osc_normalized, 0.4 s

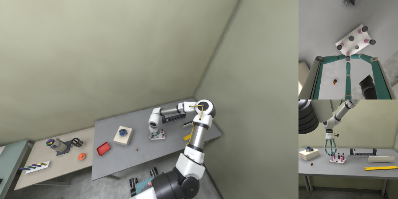R 415 -208 90, 0 0 -100, -99 -14 0, 22, tips 0 -17 199, 14 8 200, -16 9 199. Base. Camera 67 -36 1060, 62 -23 -75, -36 -93 0

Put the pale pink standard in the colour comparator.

[0.000, 0.002, -0.010, 0.000, 0.000, 0.000, 1.00, 0.000, 0.020, 0.001, -0.023, -0.012, 0.001, 0.020, -0.014, 0.001, 0.000, 0.000, 0.000]
